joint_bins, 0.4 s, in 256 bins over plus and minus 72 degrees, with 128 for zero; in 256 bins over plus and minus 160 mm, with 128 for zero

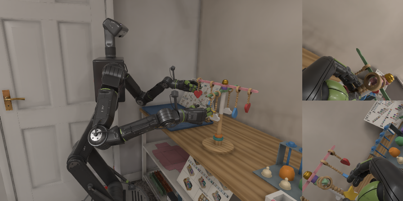R joints -16 39 31 115 92 -35 51, 462 -373 1099, 57 82 0, 82 -57 -8, 30, tips 15 24 125, 24 69 126, 6 69 125, -10 40 66, -22 39 59. L joints 34 9 -41 110 7 -45 113, 539 -93 1139, 30 -95 -6, -95 -31 5, 5, tips 15 -36 125, 24 -56 126, 6 -57 126, -10 -43 56, -22 -42 51. Torso joints 475. Base. Camera 100 -1243 1383, 13 96 -27, 99 -13 0

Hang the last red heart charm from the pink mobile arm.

128 128 128 128 128 128 128 81 128 128 128 128 128 128 128 128 128 128 128 128 128 128 128 130 122 126 118 125 133 128 0 128 128 128 128 128 128 128 128 128 128 128 128 128 128 128 128 128 128 128
